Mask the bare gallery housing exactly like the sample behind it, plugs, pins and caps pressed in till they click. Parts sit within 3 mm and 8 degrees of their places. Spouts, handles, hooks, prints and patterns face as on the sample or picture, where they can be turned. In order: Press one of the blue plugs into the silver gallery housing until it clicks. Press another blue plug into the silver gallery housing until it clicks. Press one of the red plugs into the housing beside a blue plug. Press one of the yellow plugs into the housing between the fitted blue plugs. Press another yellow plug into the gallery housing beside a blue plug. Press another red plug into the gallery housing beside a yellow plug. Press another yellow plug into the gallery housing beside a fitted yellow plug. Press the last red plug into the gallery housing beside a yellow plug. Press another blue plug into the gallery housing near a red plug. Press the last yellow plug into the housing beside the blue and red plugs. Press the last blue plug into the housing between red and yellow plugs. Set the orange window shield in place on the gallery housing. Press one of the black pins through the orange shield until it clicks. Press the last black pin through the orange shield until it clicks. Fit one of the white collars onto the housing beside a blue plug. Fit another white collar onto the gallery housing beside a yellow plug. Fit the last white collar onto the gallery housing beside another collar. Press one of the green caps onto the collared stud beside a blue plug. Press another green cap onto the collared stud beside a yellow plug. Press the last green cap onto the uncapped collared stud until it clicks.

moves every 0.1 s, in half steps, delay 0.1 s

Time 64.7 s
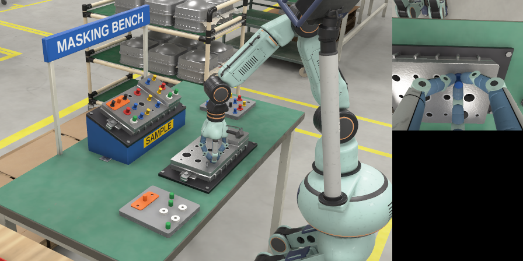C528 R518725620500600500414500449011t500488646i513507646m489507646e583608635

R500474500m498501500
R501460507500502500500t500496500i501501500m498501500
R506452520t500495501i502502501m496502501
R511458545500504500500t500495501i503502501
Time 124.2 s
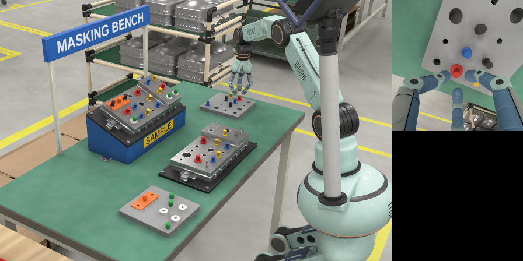C528 R554725771500600500418500557027t500479647i519511647m481511646e585635694

R504536499
R503532500t500505500i496497500m504498500
R501520499t500505500i496497500m504497500
Rt500505500i496497500m504497500
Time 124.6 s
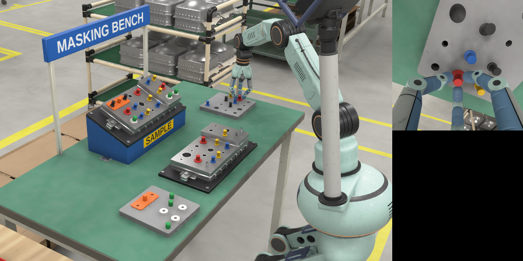C528 R555733770500600500418500557018t500484647i515509647m485509646e584637696

R500500500t500505500i495498500m504497500
Rt500505500i495498500m501500500
Rt500502499i496498498m504498498
R500500500t500505496i493495495m508495495
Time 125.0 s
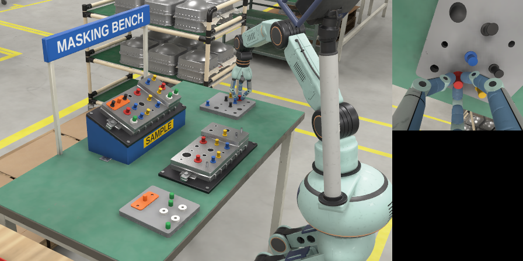C528 R555733770500600500418499557012t500488647i512507648m486508647e584637696

R500488500t500507495i491494493m510494494
R500472500t500505497i493496495m507496496
R499450496500494500500m507497497
R497432486500488500500i493496497
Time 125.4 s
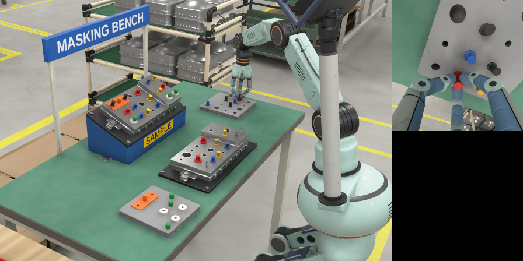C528 R555729770500600500417499556010t500489646i511506646m488507646e585635694

R493424465500480500500
R487428442500472500500
R484442425500466500500
R480460415499464499500
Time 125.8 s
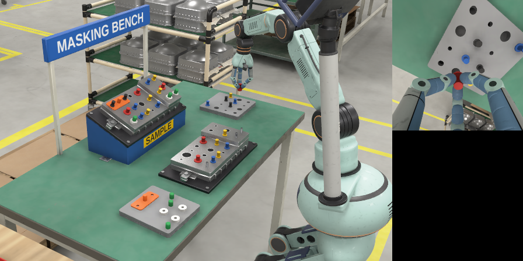C528 R554715763499600501410499544010t500489646i512506646m488507646e586627686

R481478417499466499500t500506497i492495495m508496496
R481490417499466499500t500507497i491495495m509495496
R483496418499464499500t500506497m507496496
R483498421499464501500t500505498i493496496m506496497
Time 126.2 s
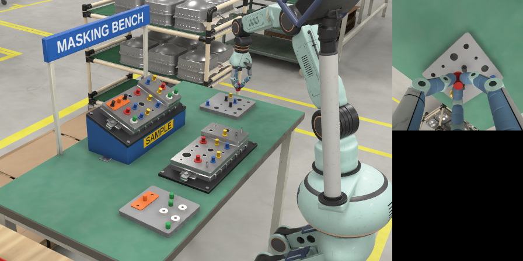C528 R549709745500600501402500519009t500489646i511506646m488507646e588617672

R484500422499466501500t500506497i492496495m507496496
R483500424500466500500i492496496m507496497
R481500422499464499500t500505498i493496497m506497497
R483500424497464500500
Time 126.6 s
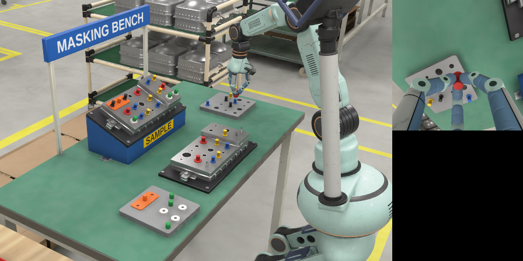C528 R545709727500600501400500491010t500489646i511506646m488507646e590611661

R483500424499464501500i492496496m507496497
R484500422500466500500
R483500421499466499500
R483500421497466500500
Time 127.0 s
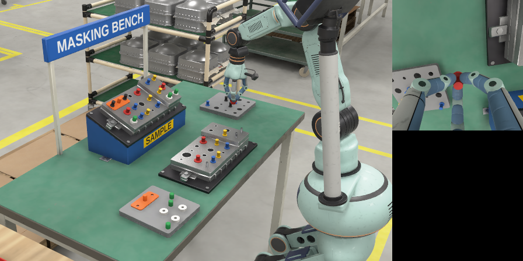C528 R541709708500600501408500462010t500489646i511506646m488507646e594606650

R483500418499464501500
R481500414500464500500t500506496i492495495m507496496
R478502408500466500500t500506497i492496496
R478508405497468500500t500507497i491495495m508496496
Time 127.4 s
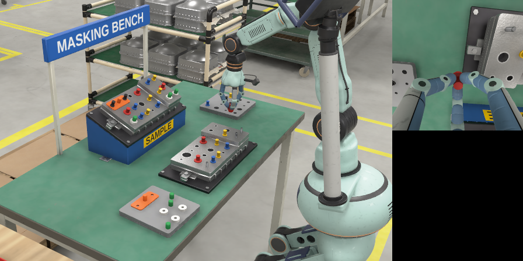C528 R537709692500600501419501441010t500489646i511506646m488507646e598604645

R481512411497470500500t500507497m509495496
R484514428499476501500t500508496i490494494m509495495
R489518452499486501500
R494520472499492499500t500506497i491495495m508496496
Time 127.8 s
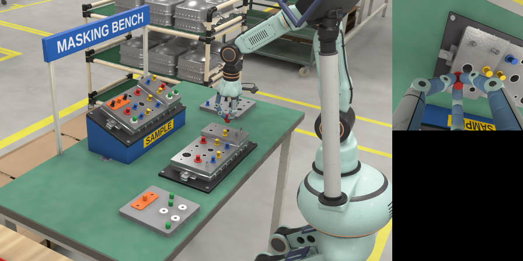C528 R533712673500600501434501424009t500489646i511506646m488507646e600603642

R497512489t500505497i493496496m506496497
R500504497499498501500m506497497
hold
Rt500505498
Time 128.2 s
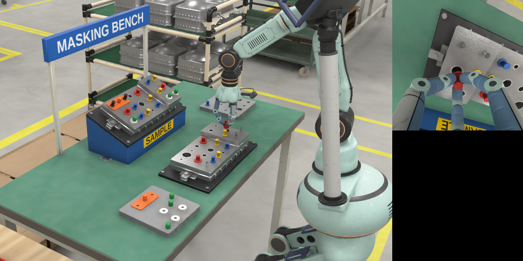C528 R532714669500600500438500422010t500489646i511506646m488507646e599603642

Rt500507497i491495495m508496496
R503504503500500503500t500510495i487493492m513493493
R504506504500500506500t500511494i486492491m513492492
R503508503
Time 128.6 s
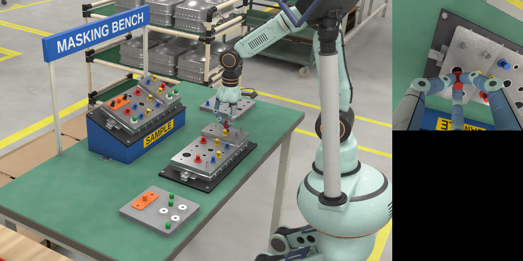C528 R532715669499600500438499422009t500489646i511506646m488507646e600603642

R501510501i486492492
R500516500
R500520500
R500522500
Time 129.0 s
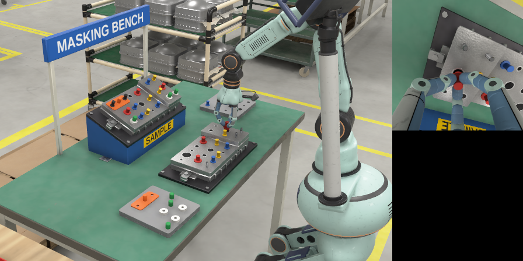C528 R533717669497600500438498422008t500489645i511505646m488506646e599603642

R500522500t500511494i485492491m514492492
R500526500t500513493i483491489m516491490
R500532500t500514492i481490488m519489488
Rt500515492i480490487m520489487
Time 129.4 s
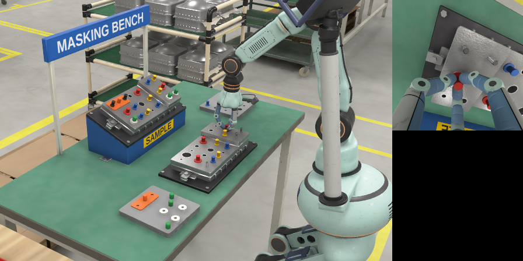C528 R533720669497600500438498422008t500490645i511505645m488506646e597604643

hold
R500518500
R500510500
R500502500
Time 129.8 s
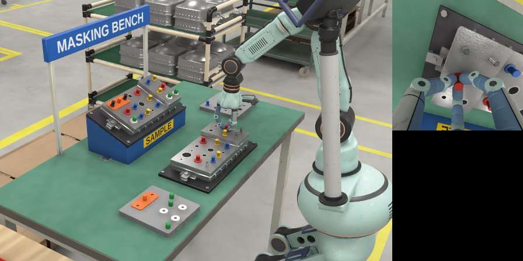C528 R533720669497600501438499422008t500490645i511505645m488507645e597604643

R500496500
hold
Rt500513493i482490489m518489489
Rt500514492i480489487m520488487
hold
Rt500511494i484492491m516491491
R500498500t500504498i495497497m506497497
R500500500t500499500i501501500m499501500
Rt500497500i503502500m497502500
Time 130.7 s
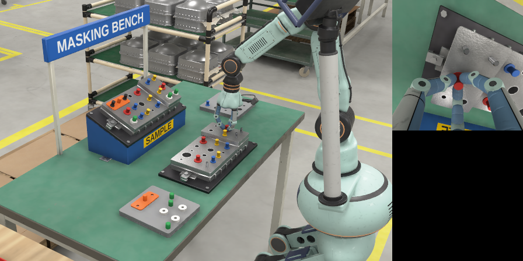C528 R533720669497600500438498422010t500489646i512506646m487507646e597604643

R500498500t500495500i504502500m496502500
R500488500i503502500
R500476500t500496500
R501466507500502500500t500497500i502502500
